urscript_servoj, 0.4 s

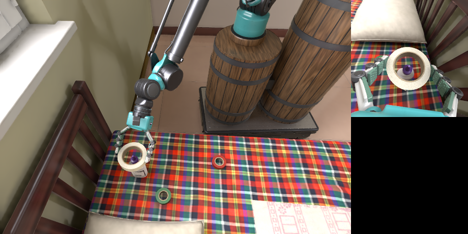R joints -45 59 141 27 46 144, 789 666 178, 26 72 -64, 94 -33 0, 107. Camera 623 991 851, 0 -60 -80, -100 2 -2
servoj([-0.7922, 1.0285, 2.4587, 0.4723, 0.8005, 2.5089])
rq_move(19)

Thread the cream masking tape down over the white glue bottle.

servoj([-0.7924, 1.1593, 2.5422, 0.4700, 0.8026, 2.5110])
rq_move(44)
